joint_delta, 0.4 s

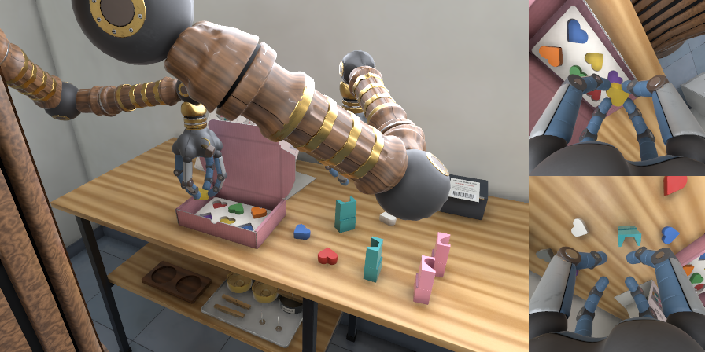R joints 60 52 -79 103 54 -106 -56, 651 -337 945, 0 0 -100, 0 100 0, 55, tips 0 -38 179, 37 0 179, 0 37 179, -37 0 179. L joints 39 54 -99 120 61 -99 92, 456 25 907, -12 -4 -99, -98 -18 12, 33, tips 0 26 177, 30 0 178, 0 -27 178, -29 1 179. Torso joints 428. Base. Camera -243 -589 1425, 76 44 -47, 48 -87 -4

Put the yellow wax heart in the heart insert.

R500500501502501499501501t500500499i500500500m500500500r500500500 L390480555412499496655485t500493496i486500493m498513494r517499492 T499 B500500500
